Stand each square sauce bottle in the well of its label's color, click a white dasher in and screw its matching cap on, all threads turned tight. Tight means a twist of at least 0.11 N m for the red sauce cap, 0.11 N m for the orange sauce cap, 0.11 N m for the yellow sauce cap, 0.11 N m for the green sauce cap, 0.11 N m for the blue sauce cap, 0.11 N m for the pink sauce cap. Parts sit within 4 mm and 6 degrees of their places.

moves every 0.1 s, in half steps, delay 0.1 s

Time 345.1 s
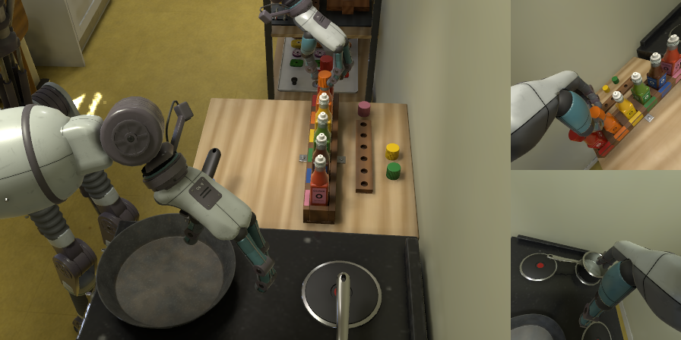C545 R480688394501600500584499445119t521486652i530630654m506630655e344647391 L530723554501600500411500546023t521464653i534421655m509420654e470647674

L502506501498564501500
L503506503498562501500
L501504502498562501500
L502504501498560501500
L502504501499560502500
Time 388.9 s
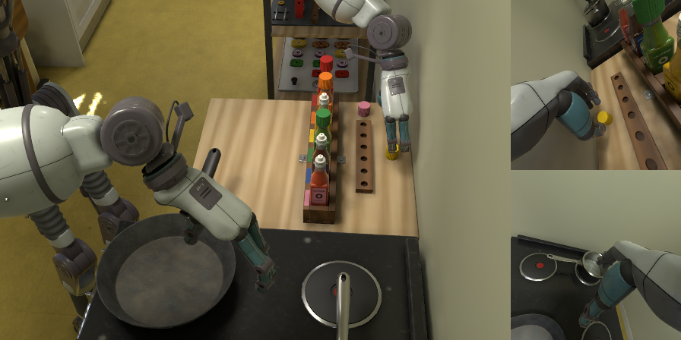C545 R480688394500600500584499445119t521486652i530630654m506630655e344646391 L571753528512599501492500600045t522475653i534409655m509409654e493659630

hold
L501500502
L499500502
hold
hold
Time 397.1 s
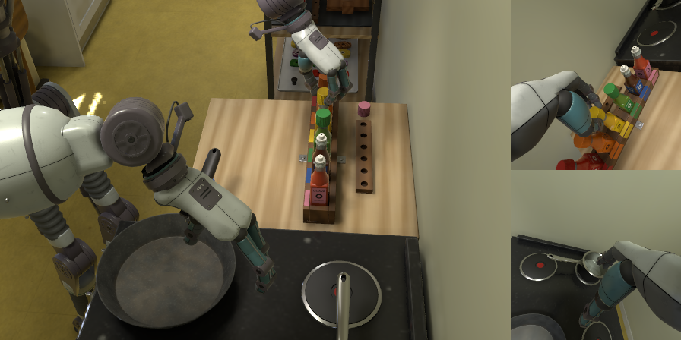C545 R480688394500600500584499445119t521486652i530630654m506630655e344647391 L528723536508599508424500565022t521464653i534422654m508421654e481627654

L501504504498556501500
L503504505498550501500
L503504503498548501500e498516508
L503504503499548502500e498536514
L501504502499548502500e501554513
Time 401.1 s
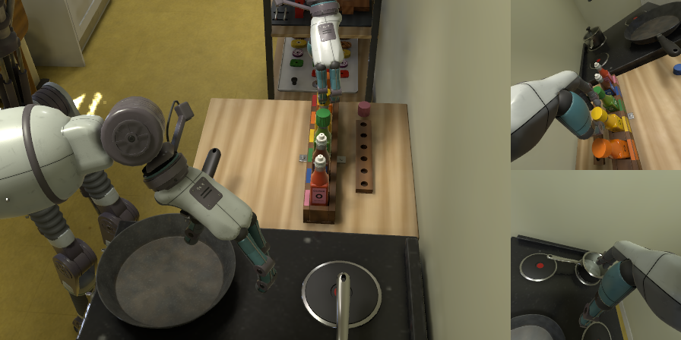C545 R480687394501600500584499445119t521486652i530630654m506630655e344647391 L529721537505600501478500598037t521471653i534414654m509413654e479637661

L499498498500446500500e495520511
L501502498500442500500e498530508
L501502498498436499500
L500500500498432499500
L499498498500428500500
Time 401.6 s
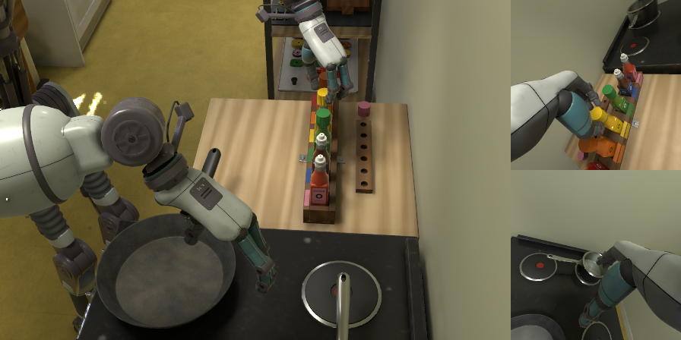C545 R480688394500600500584499445119t521486652i530630654m506630655e344646391 L528721537502600502431500572037t521471653i534414654m509413654e478641663

L499500498500420500500e526496455
L501500496500412500500
L501500496500400500500
L501500498500392500500e546492398
L501502498502400499500
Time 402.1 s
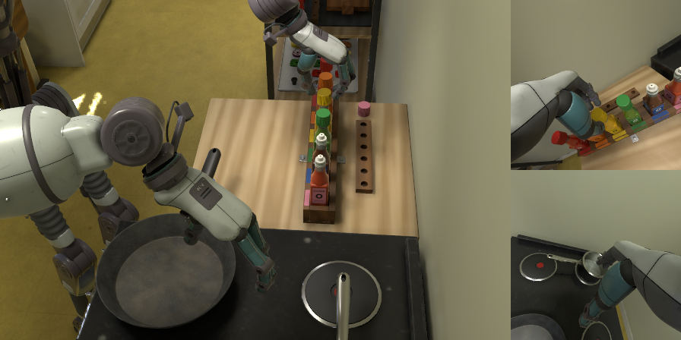C545 R480688394500600500584499445119t521486652i530630654m506630655e344647391 L528720536500600499400500500037t521471653i534414654m509413654e485641651

L501498498502416499500
L496502499504448499500
L498500501504480499500e510494470
hold
L499500502502500501500
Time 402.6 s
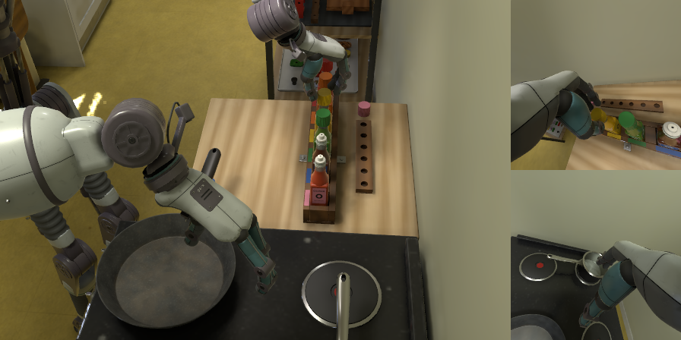C545 R480688394500600500584499445119t521486652i530630654m506630655e344646391 L528720536501600500413501451037t521471653i534414654m509413654e492641634

Li500501500m500501500
L500506500t500496500i500504500m500504500
L500512500i500505500m500505500
L500514500t500496500i500505500m500505500
L500510500t500497500i500505500m500505500
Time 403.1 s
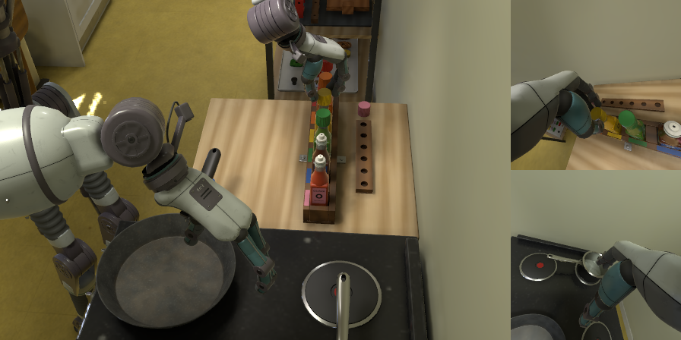C545 R480688394500600500584499445119t521486652i530630654m506630655e344647391 L528722536501600500413501451030t521468653i534418655m509417654e492641634

Lt500497500i500505500m500505500
L500502500t500501500i499500500m500505500
Lt500499500i499501500m500501500
L500502500500502500500t501492499i499504499m500502499
L500502500500524500500t502485497i499508498m500504498
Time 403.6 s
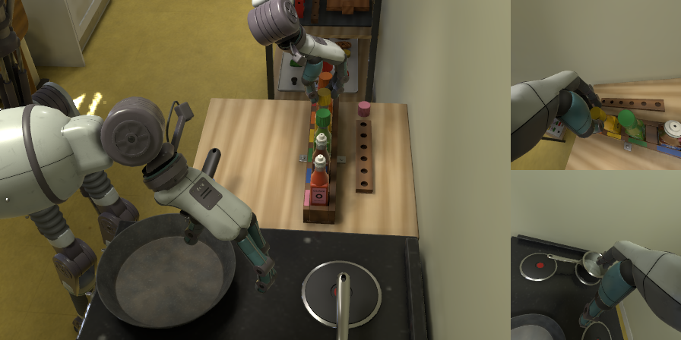C545 R480688394500600500584499445119t521486652i530630654m506630655e344647391 L528723536501600500413501451026t521467653i533420655m509421655e492641634

L500502500499554502500t502484496i499508497m499506497
L499504504498584501500t501484495i499510497m499508497e467498586
L499504504498604501500t501484496
L499504504498606501500m500507498
L499504504496598501500e457506584
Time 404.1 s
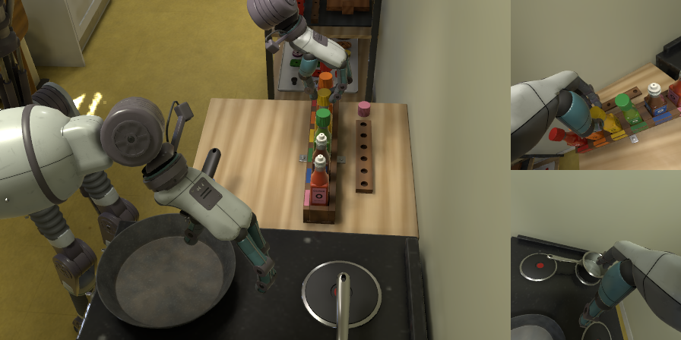C545 R480688394501600500584499445119t521486652i530630654m506630655e344646391 L528723536500600501401500514022t522464653i534421654m508422654e486641649

L499504502496588501500
L502504501496576501500
L501504502498566501500e482498528
L501506502498562501500e490488514
L501506502498560501500
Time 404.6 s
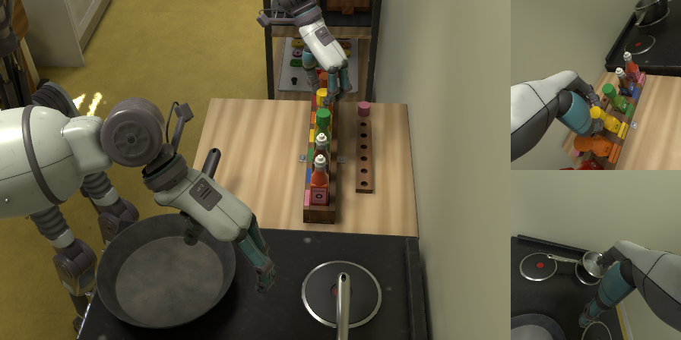C545 R480688394500600500584499445119t521486652i530630654m506630655e344647391 L528723536500600500434500575022t522465653i534422654m508422654e478642663

L502504501498558501500
L502506501499556502500e507500489
L504504501499556502500
L502504501499558502500e514504477
L501506502499562502500
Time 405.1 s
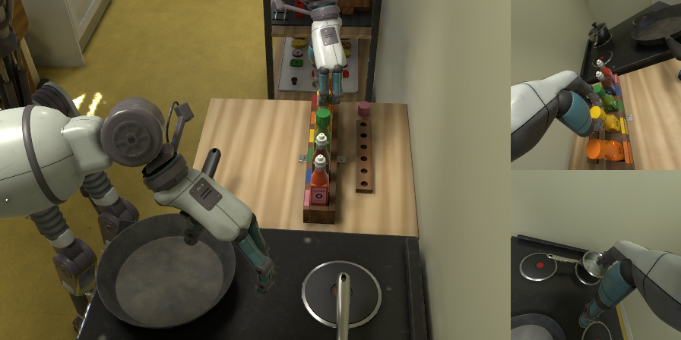C545 R480688394500600500584499445119t521486652i530630654m506630655e344647391 L529723536500600500481500598022t522464653i534421654m508422654e479641662

L501506502499564502500
L500506500499568502500
L500506500499578502500e533514438
L501506498501592502500
L502506499502602501500e543510400
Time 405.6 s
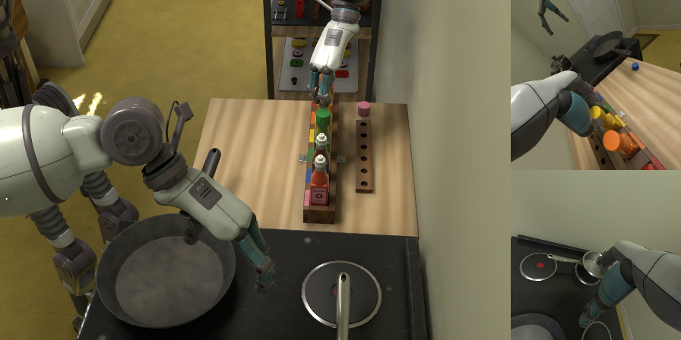C545 R480688394500600499584499445119t521486652i530630654m506630655e344647391 L529723537500600499544501590022t521464653i534421654m508422654e484645652

L501506496502610501500t500485496
L501506498502616501500e538504380
L499506498504618501500
L499506498504616501500e524496386
L499506498504616501500
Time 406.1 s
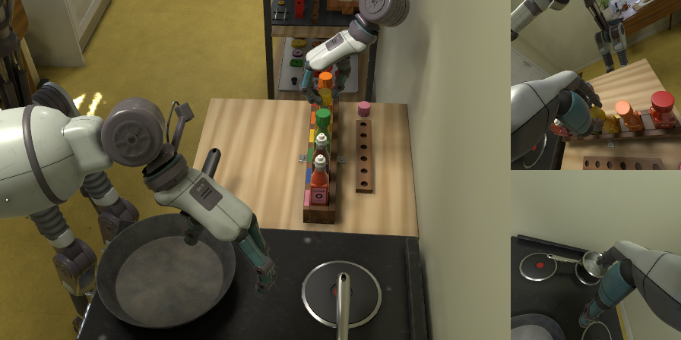C545 R480688394500600500584499445119t521486652i530630654m506630655e344647391 L529724536500600499599500511022t521464653i534422654m508422654e494647625

L499504498504608501500e510486422
L498506499504592499500
L500504500504564499500
L500504500502532501500
hold
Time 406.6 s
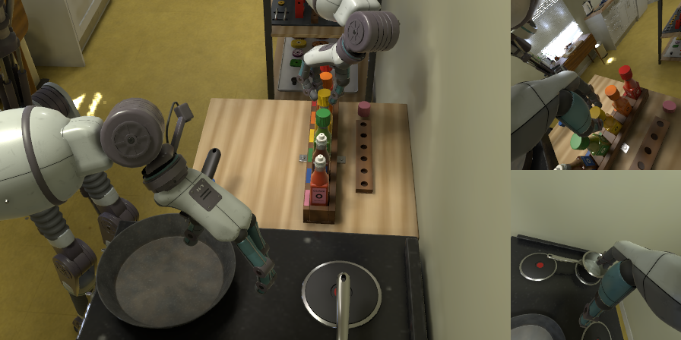C545 R480688394500600500584499445119t521486652i530630654m506630655e344647391 L529724536500600500578500438022t520465653i534422654m508422654e497644609

L501504502
hold
Lt501492498i499505499m500503499
L500502500t501500500i500501500m500501500
L500500500t500501500i500499500m500499500
hold
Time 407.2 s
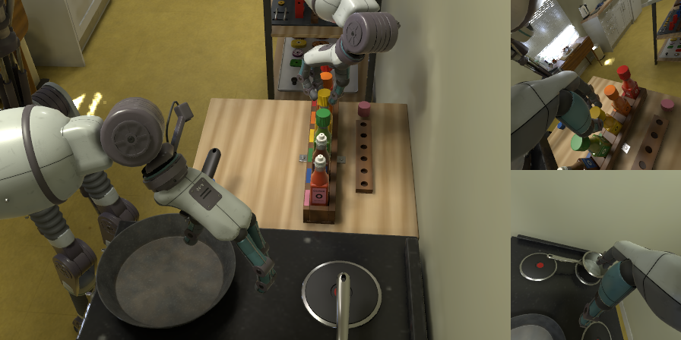C545 R480688394500600500584499445119t521486652i530630654m506630655e344647391 L529724536500600500577501436024t521466653i534421655m509422654e497644608

Lt500500499i500499500m500499500
Lt500501500i500499500m500499500
L500500500500484500500t500505500i500495500m500494500e499496502
L500500500500456500500t500506501i499492500m500491500
L501496502500426500500t501504500i499494500m500494500
L501494502500404500500t501500500i500498500e494510554
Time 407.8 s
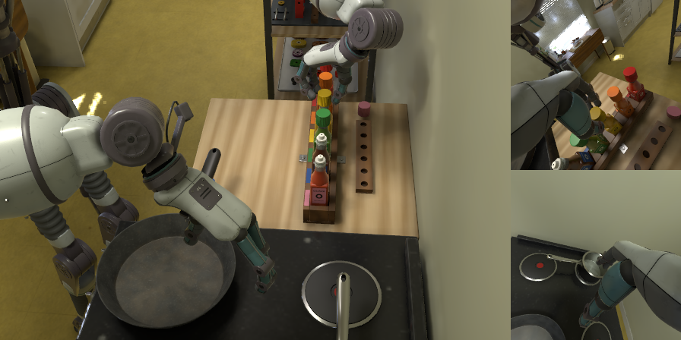C545 R480688394501600500584499445119t521486652i530630654m506630655e344646391 L529723536500600501589500454037t520472653i534414655m509414654e497644610

L503490503500390500500
L501490504500386500500e481500594
L499494504498386501500e476498607
L498494501498388499500
L498500501498390499500e461498616
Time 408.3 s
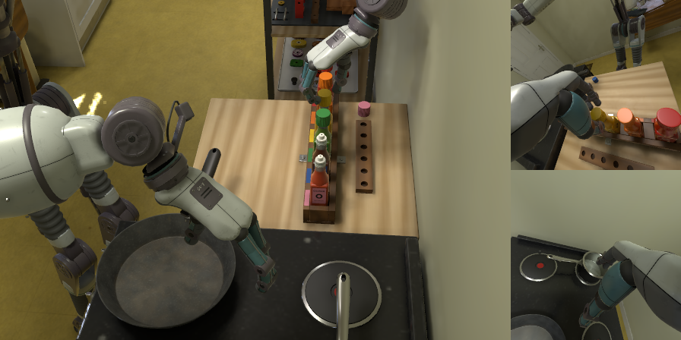C545 R480688394501600500584499445119t521486652i530630654m506630655e344646392 L529721536500600502587499549037t521471653i534413655m509413654e493645629

L499500502496392499500
L499498502496400499500e457488598
L497500503496416501500
L496498499496428499500
L498498499499432498500e471480548
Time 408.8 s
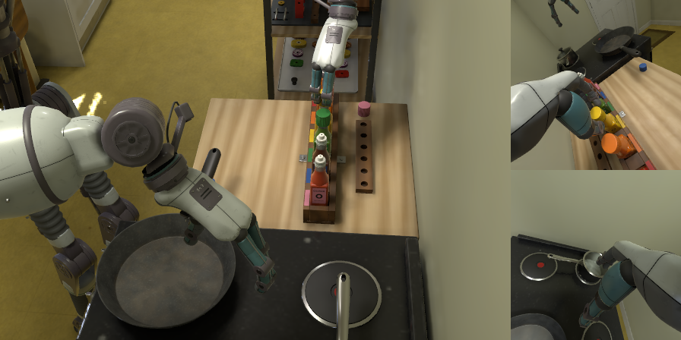C545 R480688394500600500584500445119t521486652i530630654m506630655e344647391 L529722537499600501517499598037t521471653i534414655m509413654e483643654

L498498499499436498500
L498498499498440499500
L496504499498444499500
L498502499499446498500
L498498499501444498500
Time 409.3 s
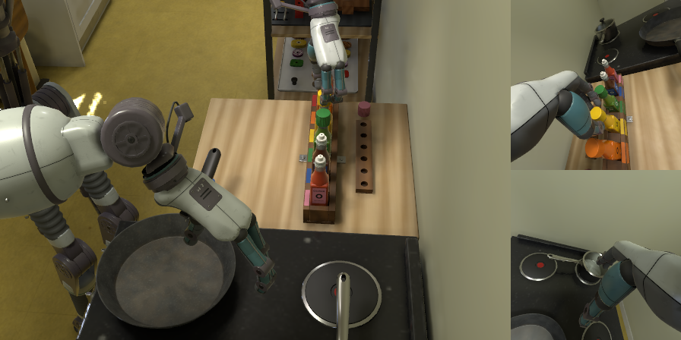C545 R480688394500600500584500445119t521486652i530630654m506630655e344646392 L528722537499600500462500593037t521471653i534414655m509413654e478639662

L498500499501442498500
L499500498501442498500
L499500498501442498500
L501500498502434499500
L501500498502424499500e526492457
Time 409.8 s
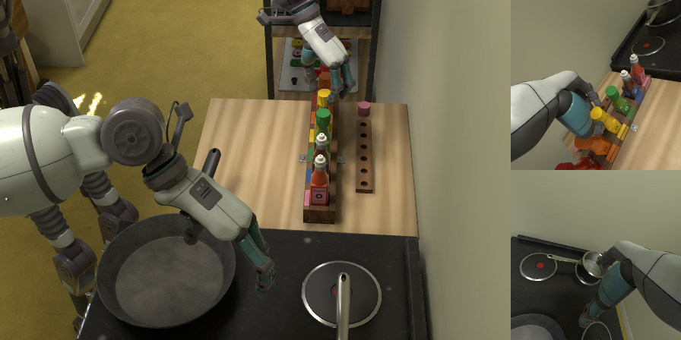C545 R480688394500600500584499445119t521486652i530630654m506630655e344646392 L528721537499600499420500560037t521471653i534414655m509413654e478639662

L499500498502416499500
L499502498502406499500e541488418
L499498496502396499500
L499498496504390499500e546488382
L499504498506392500500
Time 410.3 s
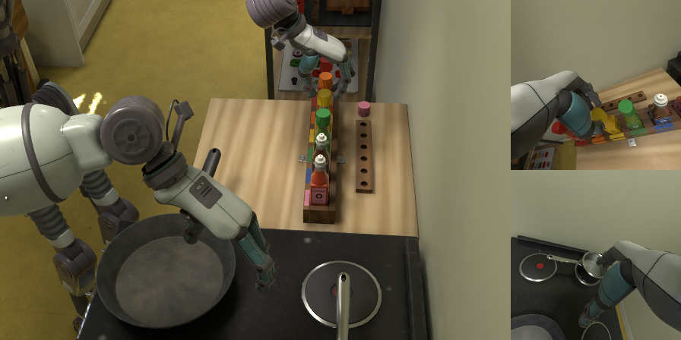C545 R480687394501600499584499445119t521486652i530630654m506630655e344646392 L528721536500600497402499480037t521471653i534414655m509413654e487637646

L499502496506406500500e533500399
L499502498506430502500
L498500499506462502500
hold
hold
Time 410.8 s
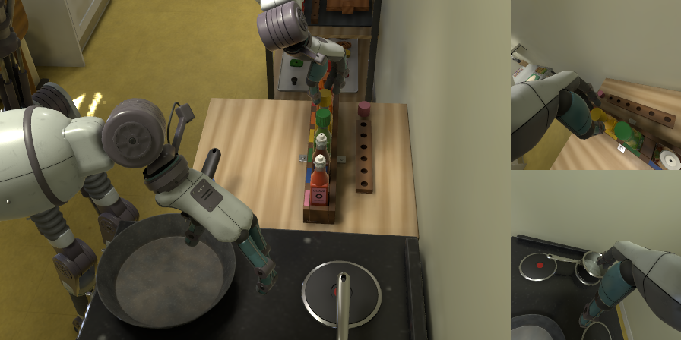C545 R480688394500600500584499445119t521486652i530630654m506630655e344647391 L529721536501600499433500426037t521471653i534414655m509413654e494638625

hold
hold
L501508498500500500500i500501500
L500514500t500496500i500505500m501504500
L499514502t500495500i500505500
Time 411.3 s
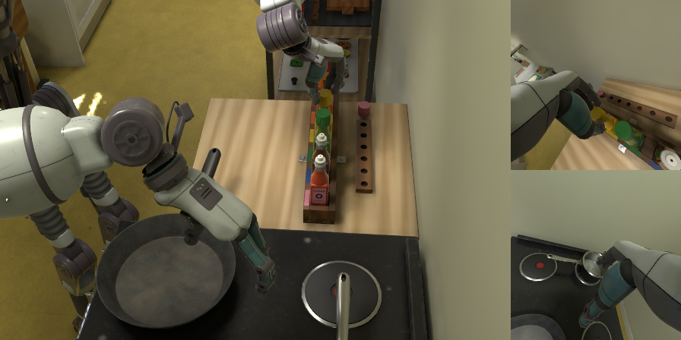C545 R480688394500600500584499445119t521486652i530630654m506630655e344647391 L528722536501600500432500426037t521471653i534414655m509413654e494638624

L501508502i499506500m500505500
Lt500496500i499506500m500505500
Lt500501500i500506500m500505500
Li500500499m500505500
L500502500500504500500t500501500i500499499m500505500
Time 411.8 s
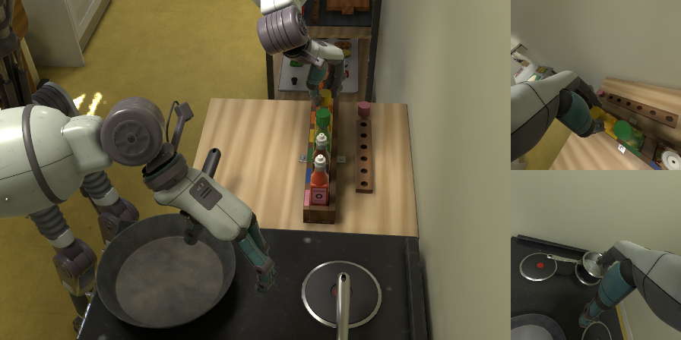C545 R480688394500600500584499445119t521486652i530630654m506630655e344647391 L528724536501600500432500426026t521468653i534421655m509421654e494639624

L498502499500530500500m500505500e494492523
L500502500500562500500t500494499i499504500m500501499
L499500502498590501500t501484496i499509498m499504497e474492584
L499502504498606501500t502475493i498513497m499507496
L499502504496612501500t503475492i498514495m499509496e455504616
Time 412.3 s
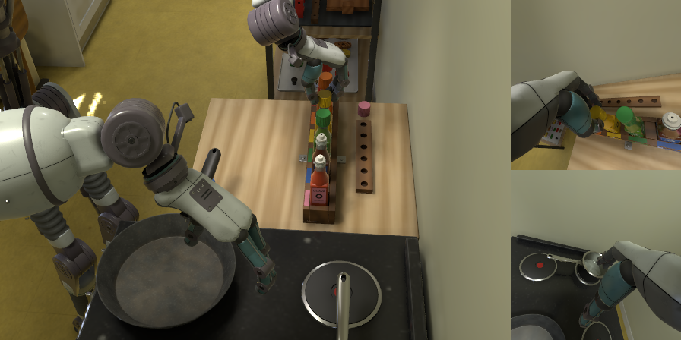C545 R480688394500600500584499445119t521486652i530630654m506630655e344646391 L528724536500600501406500467023t521466653i534421655m509425653e491637634

L499502504496610501500i498515496
L498502501496600501500i498516495
L499502502496588501500t502477493m500509497e465508569
L500502500496580501500
L500502500498570501500e482494530
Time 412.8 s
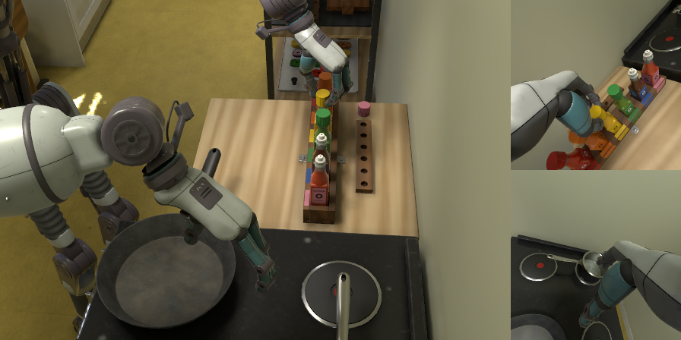C545 R480688394500600500584499445119t521486652i530630654m506630655e344646392 L528724536500600501416500554021t521464652i534421655m508425653e481639658

L501502502498560501500
L502502501498556501500e494488507
L501502502499554504500
L502502501499554504500
L502502499498554501500e505526495
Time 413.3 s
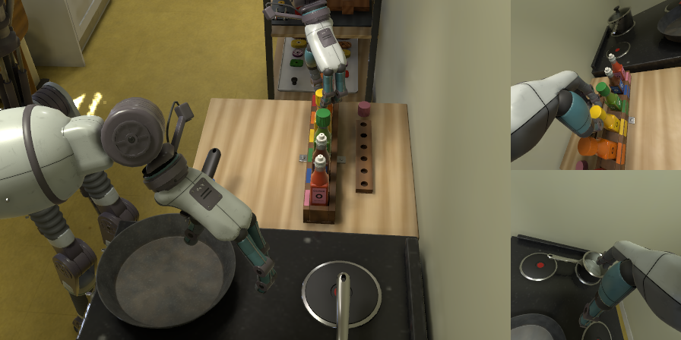C545 R480688394500600500584499445119t521486652i530630654m506630655e344647391 L528725537500600500456500590021t521464652i534421655m508425654e478637662

L501502498498554501500e508544494
L500502500499552502500e509548488
L502502501501558502500
L502502501501566502500
L501502498499572502500
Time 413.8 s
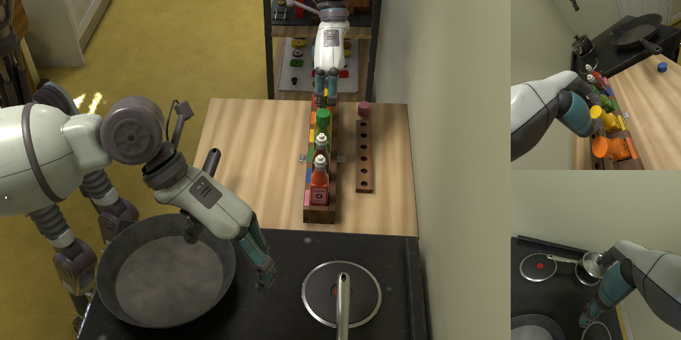C545 R480687394501600499584499445119t521486652i530630654m506630655e343646392 L529725537500600500506500600021t521464652i534421655m508425654e480645659

L500502500499580502500e533514436
L500504500502594501500
L501504498502606501500e545510392
L501504498504614501500
L501504496504616501500e536502379
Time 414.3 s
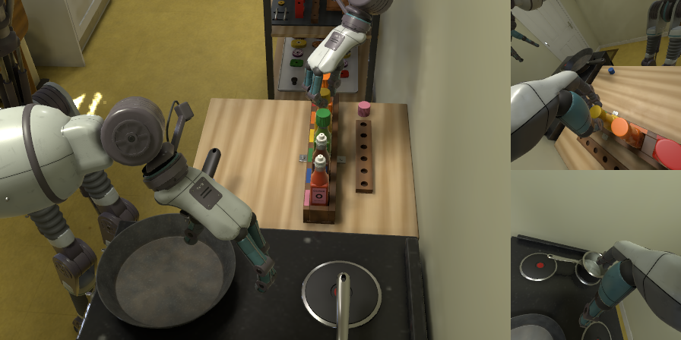C545 R480688394500600499584499445119t521486652i530630654m506630655e344646392 L529725537500600498578501562021t521464652i534421655m508426654e489650642

L501504496504616501500e532488380
L501502498504610499500e522480394
L500502500504594499500
L499502502504570499500
L499502504504538499500i497517495m500506497
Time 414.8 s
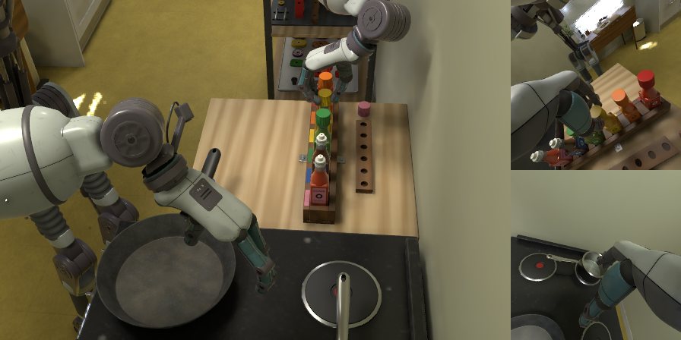C545 R480688394501600500584499445119t521486652i530630654m506630655e344646392 L529725536499600499596501473021t523465653i534421655m508427653e496648616

hold
hold
hold
L501502502502528499500t497476493m500505498e502488484
L501502502501552498500
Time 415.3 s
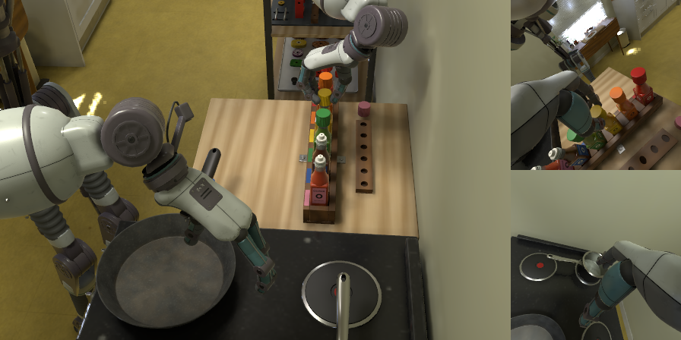C545 R480688394500600500584499445119t521486652i530630654m506630655e344646392 L529725536499600500593501462021t525465653i533420655m508427653e497648612

L501502502502540499500
L504502501502516499500t495477492m500502499
L503502503i498519493
hold
Lt496483495i499515496m500501500
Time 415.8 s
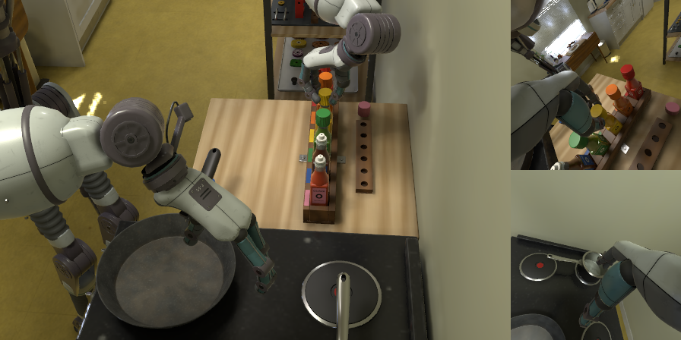C545 R480688394500600500584499445119t521486652i530630654m506630655e344647391 L528725536499600501582501443019t525464653i533419655m508430652e497647609

L503500503t499494499i500505499m501500500
L503498503t501500500i500500501m500499500
Lt500501500i500499500
Lm500499500
L500500500t499500500i500500499m500498500
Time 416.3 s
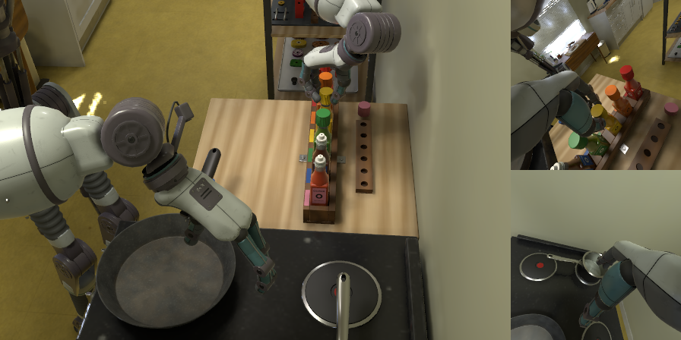C545 R480688394500600500584499445119t521486652i530630654m506630655e344647391 L529725536499600501582501443023t526466653i533417656m508429652e497646609

L500494500t499502500i499498500m500496500
L499472502500494500500t498507500i499494500m500488501
L499448510500482500500t497511500i500491499m500484501e496476522
L499448535501454498500t497508500i501494499m501485501e492476554
L498462562502426499500t498503500m501492501e486488591
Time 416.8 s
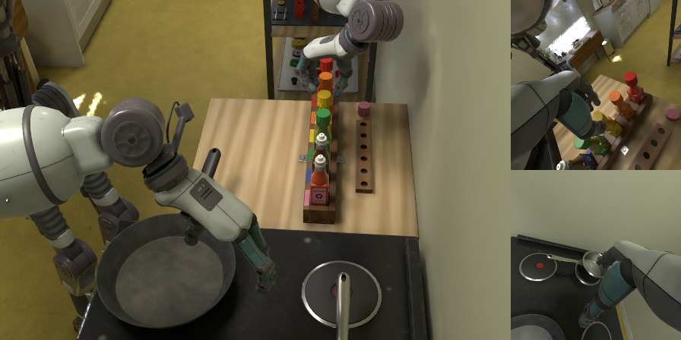C545 R480688394501600500584499445119t521486652i530630654m506630655e344646391 L529717537500600501587500450042t524474653i533410655m508415653e497644611

L501484583504412501500e478502614
L505496588504410501500t499499500i500501500e470508622
L516498587502410501500e463506623
L524502581501410502500e459508615
L541502571501410502500e460510597
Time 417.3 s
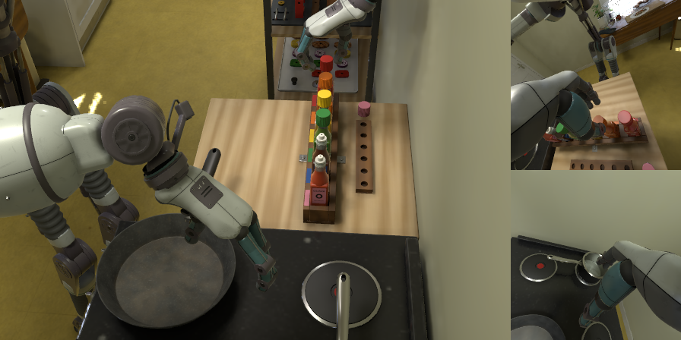C545 R480688394500600500584499445119t521486652i530630654m506630655e344646392 L530714558499600504596500527045t522475653i534409655m509409654e490643639

L559498559501410502500e462506579
L574502540501410502500e471504556
L580516525501410502500e481508539
L578532510502410501500e480510536
L567550505502410501500e478514538
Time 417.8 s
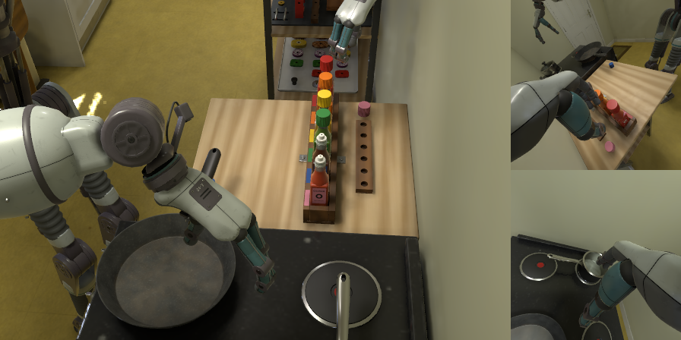C545 R480688394500600500584499445119t521486652i530630654m506630655e344647391 L547715570493600503546501589045t522475653i534410655m509409654e482645656

L550568507500410500500e474516545
L535578507498412499500e471514548
L523580508498416499500e469512548
L515576504498420499500e473506538
L508568502498430499500e481496526
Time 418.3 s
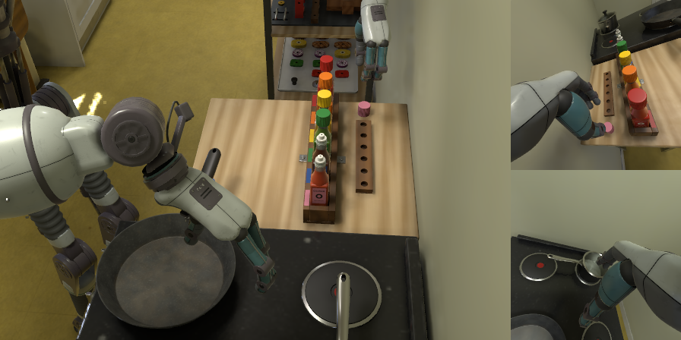C545 R480687394501600500584499445119t521486652i530630654m506630655e344647391 L557733571490599497469499595045t522475653i534410655m509409654e476648666

L504560501499442498500e487492517
L502550501499450498500
L500550500500454500500
L500544500500456500500
L498544499501456498500e500512500
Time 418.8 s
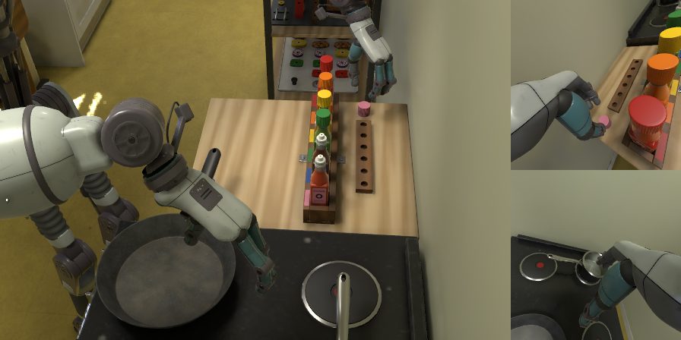C545 R480688394500600500584499445119t521486652i530630654m506630655e344647391 L559747571491599492427499568045t522475653i534410655m509409654e474647669

L498536499499466498500e497522503
L498520499499482498500
hold
hold
hold
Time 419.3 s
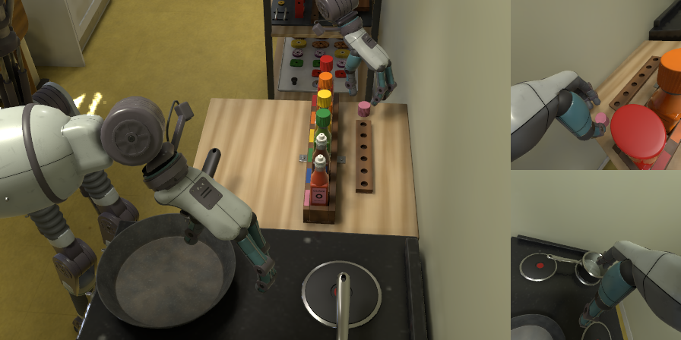C545 R480688394500600500584499445119t521486652i530630654m506630655e344646392 L559753571494599489415501552045t522475653i534410655m509409654e473649670

hold
L500512500t500499500i500501500m500501500
L500524500t500495500i500505500m500504500
L500534500m500505500
L501536498t500496500i500505500m500505500
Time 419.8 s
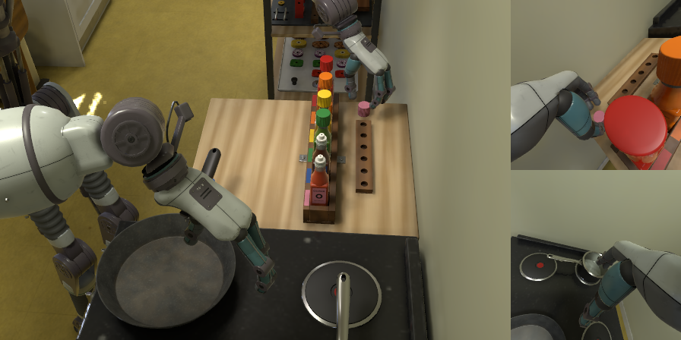C545 R480688394500600500584499445119t521486652i530630654m506630655e344646392 L558756571494599489415501552040t522472653i534412655m509412654e474650669

L500534500t500496500i500505500m500505500
L500524500i500505500m500505500
L500512500t499496500i500505500m500505500
Lt499496500i500505500m500505500
Lt500496500i500505500m500505500
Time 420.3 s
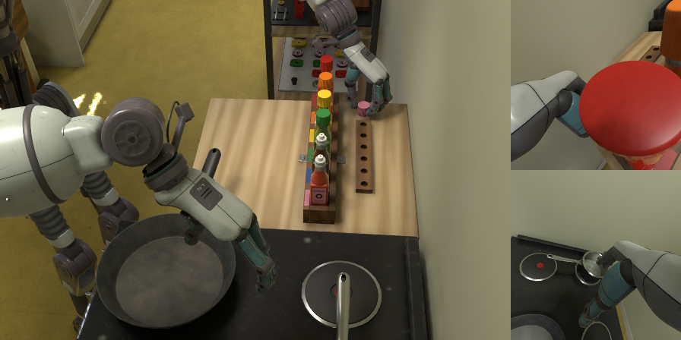C545 R480688394500600500584499445119t521486652i530630654m506630655e344646392 L559762571494599489415501552027t522467653i534420655m509419654e476652666

Lt500501500i500505500m500499500
Lt501494499i500502499m500502499
Lt501487497i499504498m499505498
Lt501486497
L500494500500498500500t501488497
